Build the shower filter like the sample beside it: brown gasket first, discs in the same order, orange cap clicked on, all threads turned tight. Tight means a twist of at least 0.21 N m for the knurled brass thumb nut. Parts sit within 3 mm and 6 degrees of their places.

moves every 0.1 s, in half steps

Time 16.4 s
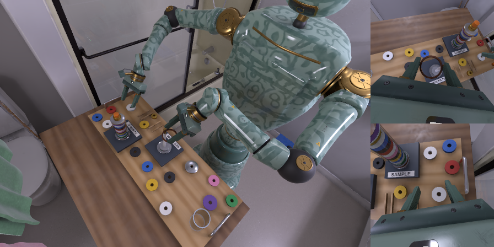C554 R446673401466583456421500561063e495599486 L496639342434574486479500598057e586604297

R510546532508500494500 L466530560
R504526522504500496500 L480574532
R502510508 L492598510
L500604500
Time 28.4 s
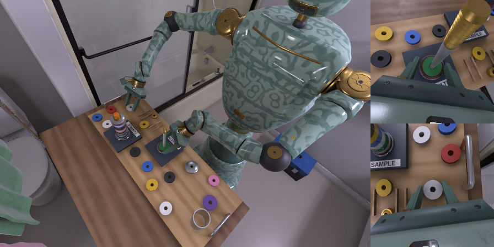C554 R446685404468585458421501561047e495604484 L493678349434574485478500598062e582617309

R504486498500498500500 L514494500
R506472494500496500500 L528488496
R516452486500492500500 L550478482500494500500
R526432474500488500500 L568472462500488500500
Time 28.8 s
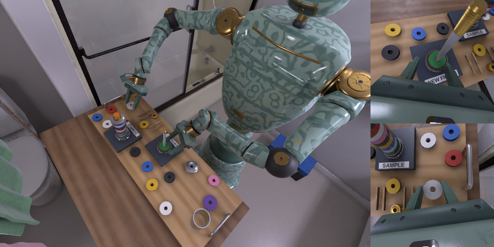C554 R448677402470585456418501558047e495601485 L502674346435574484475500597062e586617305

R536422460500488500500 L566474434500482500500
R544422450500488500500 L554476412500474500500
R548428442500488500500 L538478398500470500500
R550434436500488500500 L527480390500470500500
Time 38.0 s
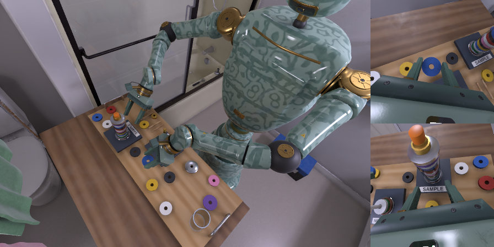C554 R455666372459575447421501562062e491611471 L478667325433574491487500599046e580605303

L520398530500496498500e500438476
L526406544500496498500
L534418560500494500500
L542440570500492500500
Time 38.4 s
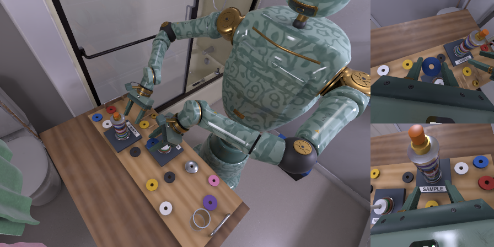C554 R455666372459575447421501562062e491612471 L484644334434574489483500599046e580593299

L548472574500492500500
L542494564500494500500
L528504544500496500500
L516504526
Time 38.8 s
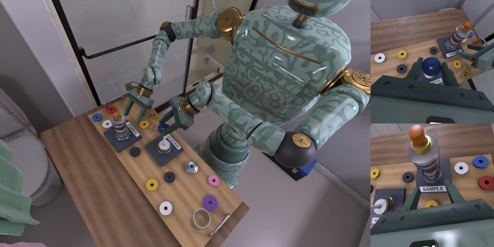C554 R455666372459575447421501562062e491612471 L493640347434574486479500598046e578591302

hold
L502500504
hold
hold
hold
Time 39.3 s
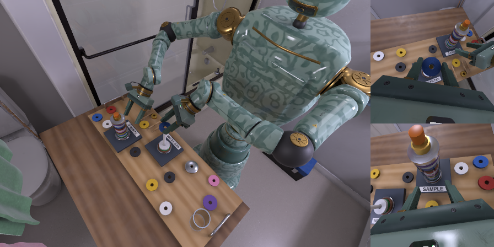C554 R455666372459575447421501562062e491612471 L493641349434574486479500598046e577591302

L500502500
L498506502
L498512502
L500518500
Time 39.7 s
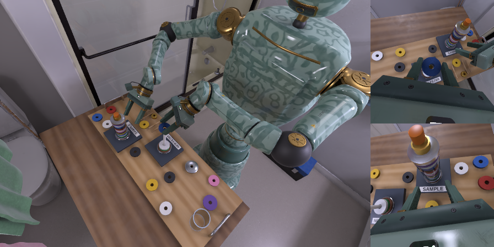C554 R455666372459575447421501562062e491612471 L493643349434574486479500598046e577592303

L502524500
L502530500
L500548500
L500566500
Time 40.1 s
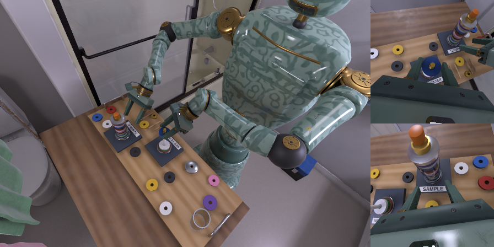C554 R455666372459575447421501562062e491612471 L493650349435574486479500598046e577597303

L502580500
L502584500
L502576500
L502562500
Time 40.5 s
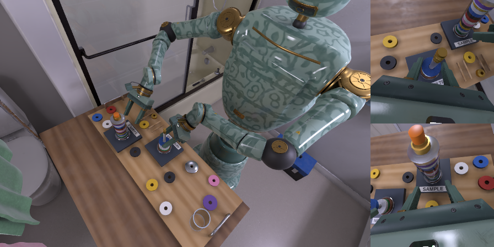C554 R455666372459575447421501562062e491612471 L493669349435574486479500598046e578607307

L502540500
L502524500
L500510500
hold
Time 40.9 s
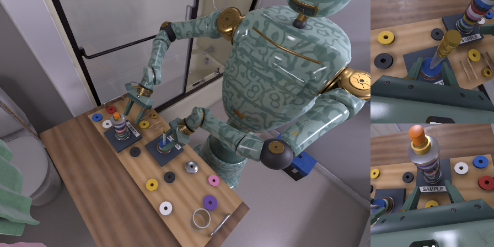C554 R455666372459575447421501562062e491612471 L493674349434574486479500598046e579611308

hold
L502500500500500500516
hold
hold
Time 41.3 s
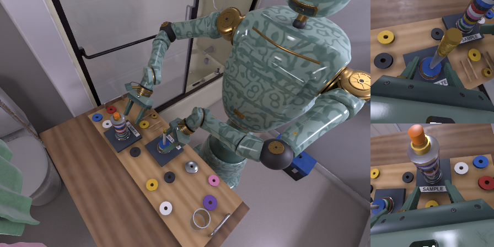C554 R455666372459575447421501562062e491612471 L493674349434574486479500598062e579611308

L500498500
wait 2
L502496500
L510490500
L522484498
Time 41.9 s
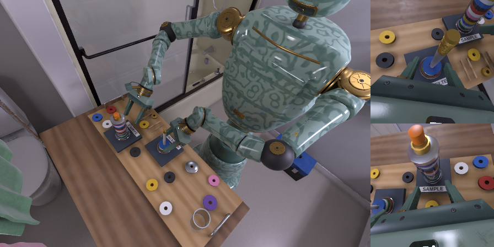C554 R455666372459575447421501562062e491612471 L494673349434574486479500598062e579610307

L540476484
L552474464
L542488434
L520504412500500498500
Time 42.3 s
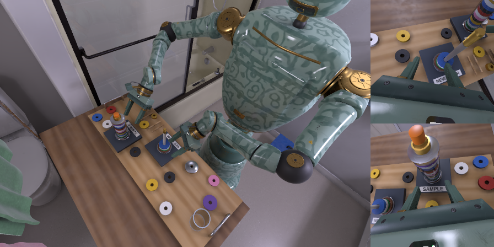C554 R455666372459575447421501562062e491612471 L502669341434574486479500598062e587608297

L490512402
L466514404
L448516414
L440518420
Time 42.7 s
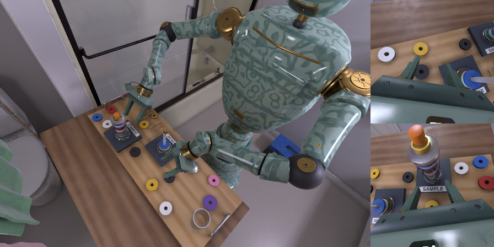C554 R455666372459575447421501562062e491612471 L494673318435574486479500598062e590605293

L440522432
L446526444
L462522464
L478516480
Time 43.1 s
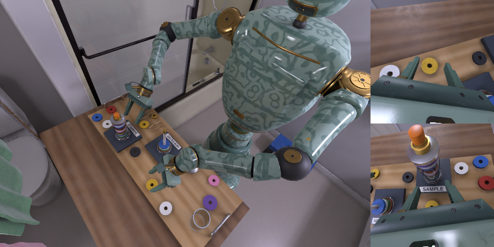C554 R455666372459575447421501562062e491612471 L484678307435574486479500598062e584605299

L492508490
hold
hold
L500500502
L500502502
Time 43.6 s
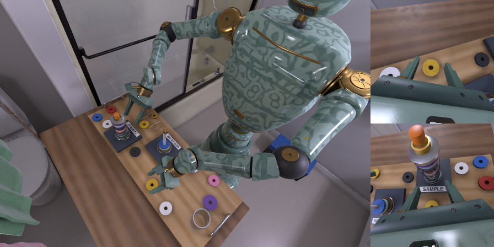C554 R455666372459575447421501562062e491612471 L483679307435574486479500598062e583606300

L500510502
L500520502
L500524502
L500522502
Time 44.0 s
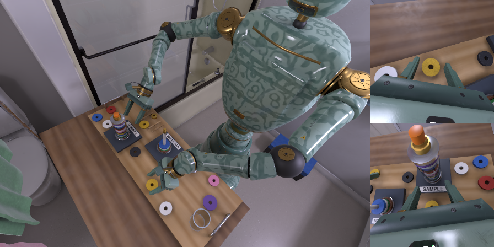C554 R455666372459575447421501562062e491612471 L483683307435574486479500598062e583608302

L500512502
L502504500
hold
hold
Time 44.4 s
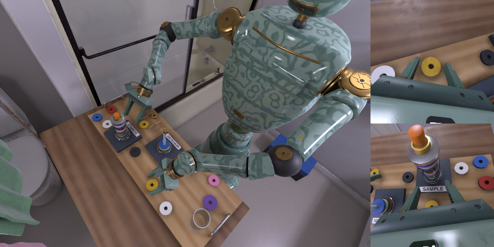C554 R455666372459575447421501562062e491612471 L483685307434574486479500598062e583610303

L500500500500500500476
hold
hold
hold
L502494502
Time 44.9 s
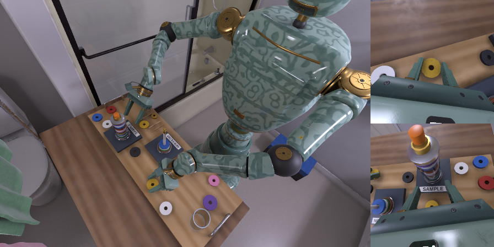C554 R455666372459575447421501562062e491612471 L483685307434574486479500598044e583610303

L504482504500500500494
L506462508
L510442516
L512424528
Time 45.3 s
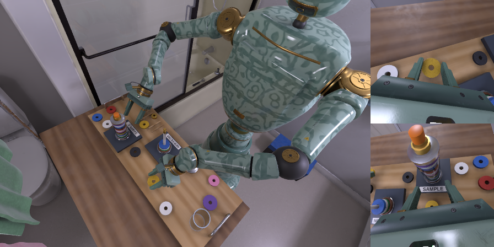C554 R455666372459575447421501562062e491612471 L484679309434574486479500598044e584605299

L514416538
L516412546
L516416552
L514418558e490446498
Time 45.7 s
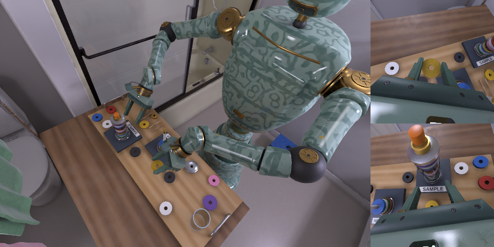C554 R455666372459575447421501562062e491612471 L487661317434574486479500598044e586595294

L514424564
L514430574
L512438580
L512454582
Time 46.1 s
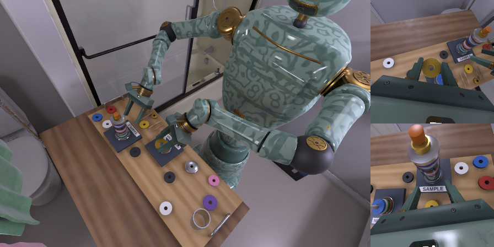C554 R455666372459575447421501562062e491611471 L491643334434574486479500598044e582585297

L514476580
L512492566
L508500544
L504502524
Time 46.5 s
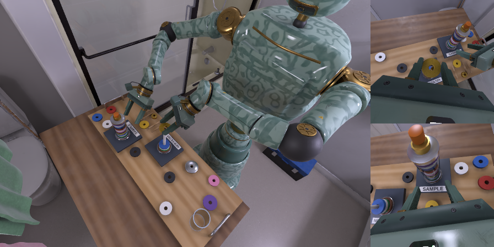C554 R455666372459575447421501562062e491611471 L493640348435574486479500598044e576583302

hold
hold
hold
L500504500
L498508500
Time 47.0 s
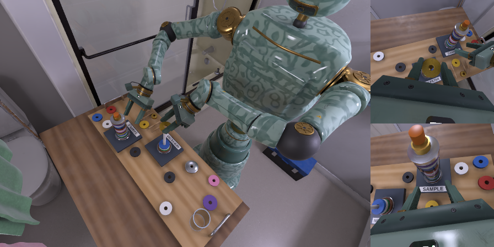C554 R455666372459575447421501562062e491611471 L493641349435575486479500598044e576584303

L496510498
L498514498
L500520500
L500526502
